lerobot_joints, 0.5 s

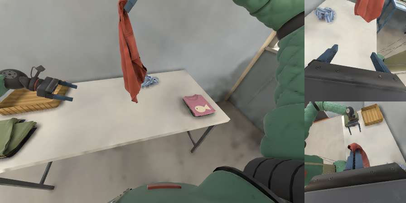R joints 111 46 -78 109 131 -66 -23, 652 -32 1403, 0 73 -68, 100 1 0, 3. L joints 79 79 -82 116 135 -56 -64, 653 327 1060, 7 -82 -56, -100 -9 1, 101. Torso joints 666. Base. Head -12 45. Camera 141 -14 1427, 69 -15 -71, -21 -98 0
{"right_j1.pos": 111.3, "right_j2.pos": 46.2, "right_j3.pos": -78.5, "right_j4.pos": 109.1, "right_j5.pos": 131.0, "right_j6.pos": -65.6, "right_j7.pos": -22.8, "right_grip.pos": 3, "left_j1.pos": 79.1, "left_j2.pos": 79.0, "left_j3.pos": -81.5, "left_j4.pos": 116.1, "left_j5.pos": 135.2, "left_j6.pos": -55.7, "left_j7.pos": -64.0, "left_grip.pos": 92, "t1.pos": 665.9, "forward.pos": 0.0, "left.pos": 0.0, "turn_left.pos": 0.0, "pan.pos": -12.0, "tilt.pos": 45.0}

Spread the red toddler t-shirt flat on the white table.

{"right_j1.pos": 113.1, "right_j2.pos": 42.7, "right_j3.pos": -74.6, "right_j4.pos": 104.6, "right_j5.pos": 134.7, "right_j6.pos": -62.6, "right_j7.pos": -21.1, "right_grip.pos": 1, "left_j1.pos": 75.7, "left_j2.pos": 80.0, "left_j3.pos": -81.0, "left_j4.pos": 113.9, "left_j5.pos": 143.8, "left_j6.pos": -56.5, "left_j7.pos": -74.8, "left_grip.pos": 92, "t1.pos": 666.3, "forward.pos": 0.0, "left.pos": 0.0, "turn_left.pos": 0.0, "pan.pos": -12.0, "tilt.pos": 45.0}
